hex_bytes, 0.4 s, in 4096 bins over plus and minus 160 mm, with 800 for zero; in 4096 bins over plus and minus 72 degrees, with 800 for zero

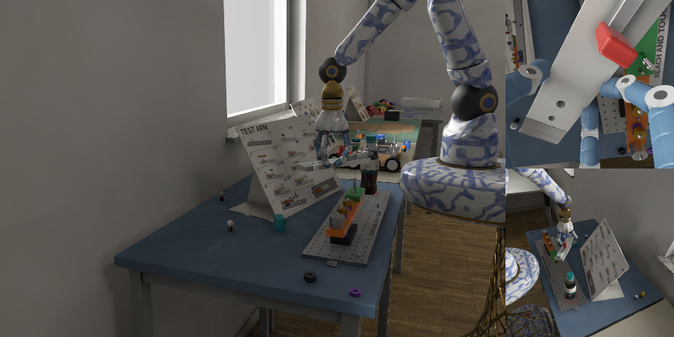R 216 270 1175, 0 100 0, 46 0 -89, 41, tips 0 -46 147, 13 12 144, -19 11 144. Base. Camera 445, 0 24 97, 100 2 0

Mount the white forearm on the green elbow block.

A88A1781B7F47FD4B8D10800800800800800800800800800801804800
